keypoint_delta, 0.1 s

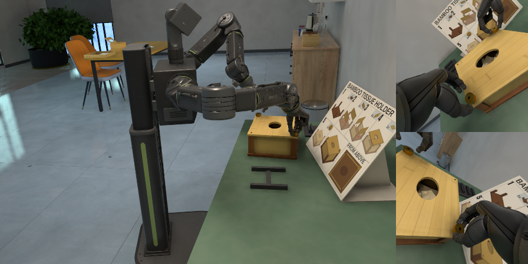R 331 480 1160, 0 100 1, 73 0 68, 17, tips 13 24 104, 19 53 105, 5 54 105, -8 34 53, -18 33 48. L 236 463 1394, 0 100 0, -97 1 23, 34, tips 13 -16 105, 20 -62 105, 5 -63 105, -8 -34 56, -18 -33 50. Base. Camera 592, -2 37 93, 100 6 0

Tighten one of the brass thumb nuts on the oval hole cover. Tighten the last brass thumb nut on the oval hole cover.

R501500500511500511489500490t502520493i499491497m499490495r500500498l501500498 L500511500504500499495501501t500497500i500501499m500501500r500500500l500500500 B500500500
